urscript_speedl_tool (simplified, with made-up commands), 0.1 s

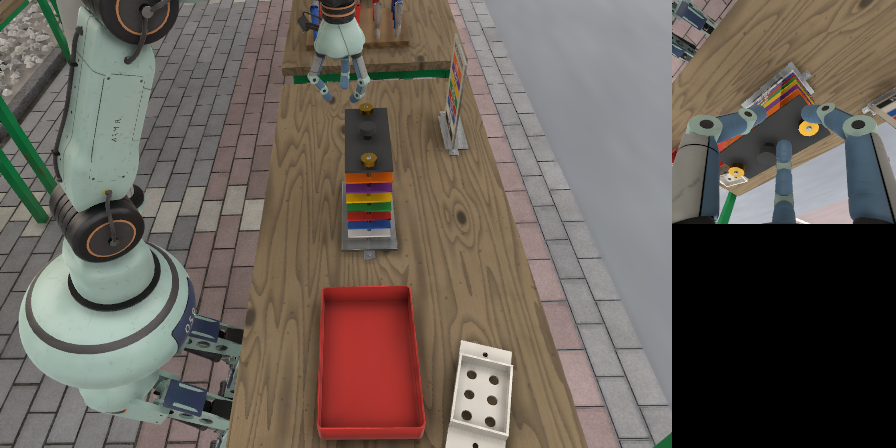R -16 539 861, -1 100 -1, 94 1 34, 43, tips 0 -29 147, 25 15 146, -25 15 146. Base. Camera 823, -4 73 68, 100 5 0

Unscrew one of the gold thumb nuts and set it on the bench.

speedl(in_tool([0.004, 0.096, 0.023, -0.02, 0.07, 1.76]), a=5)
rq_move(177)
set_thumb([0.000, 0.000, 0.000])
set_index([0.000, 0.000, 0.000])
set_middle([0.000, 0.000, 0.000])
set_base([0.000, 0.000, 0.00])
